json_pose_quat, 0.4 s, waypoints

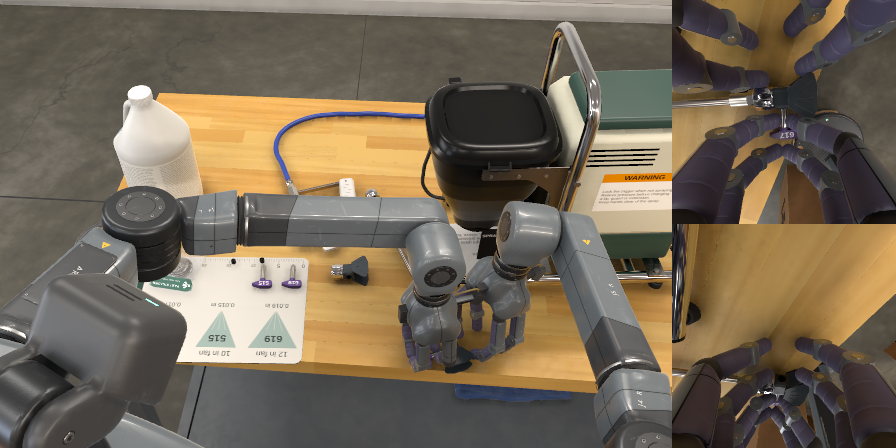R 664 -204 23, -17 12 -98, -59 -81 0, 28, tips 22 -24 176, 22 24 176, -22 24 176, -22 -24 176. L 595 -130 26, 1 -1 -100, -80 -60 0, 3, tips 22 10 175, 22 -12 176, -22 -9 175, -22 6 175. Camera -63 -275 1090, 61 29 -74, 40 -91 -2
{"right": {"position": [0.664, -0.204, 0.023], "rotation": [0.033, -0.945, 0.310, 0.099], "gripper": 0.028, "thumb": [0.022, -0.024, 0.176], "index": [0.022, 0.024, 0.176], "middle": [-0.022, 0.024, 0.176], "ring": [-0.022, -0.024, 0.176]}, "left": {"position": [0.595, -0.130, 0.026], "rotation": [0.003, 0.894, -0.447, 0.007], "gripper": 0.003, "thumb": [0.022, 0.010, 0.175], "index": [0.022, -0.012, 0.176], "middle": [-0.022, -0.009, 0.175], "ring": [-0.022, 0.006, 0.175]}}

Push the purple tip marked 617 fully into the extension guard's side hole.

{"right": {"position": [0.664, -0.203, 0.023], "rotation": [0.033, -0.945, 0.310, 0.100], "gripper": 0.029, "middle": [-0.022, 0.023, 0.176], "ring": [-0.022, -0.023, 0.177]}, "left": {"position": [0.596, -0.130, 0.025], "rotation": [0.004, 0.895, -0.447, 0.008], "gripper": 0.007, "thumb": [0.022, 0.013, 0.175], "index": [0.022, -0.014, 0.176], "middle": [-0.022, -0.012, 0.175], "ring": [-0.022, 0.008, 0.176]}}
